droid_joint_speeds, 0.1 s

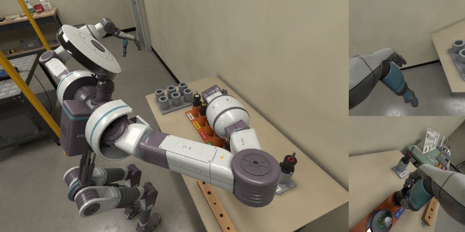R joints 143 74 -116 133 70 -112 144, 532 -420 166, 2 1 -100, 3 -100 -1, 39, tips 22 28 153, 34 87 154, 8 88 154. L joints 97 96 -49 110 88 -70 16, 603 588 329, 0 0 -100, -100 0 0, 119, tips 22 14 152, 30 -130 154, 6 -130 154. Torso joints 388. Camera -47 -740 916, 44 59 -68, 74 -66 -10

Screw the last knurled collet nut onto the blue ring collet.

[0.00, -0.20, -0.11, -0.30, 0.59, -0.07, 0.92, 0.80, 0.000, 0.000, 0.000, 0.000, 0.000, 0.000, 0.000, 0.000, 0.000, -0.03, 0.03, -0.04, 0.03, -0.01, 0.05, 0.01, 0.00, 0.000, 0.000, 0.000, 0.000, 0.000, 0.000, 0.000, 0.000, 0.000, 0.023]
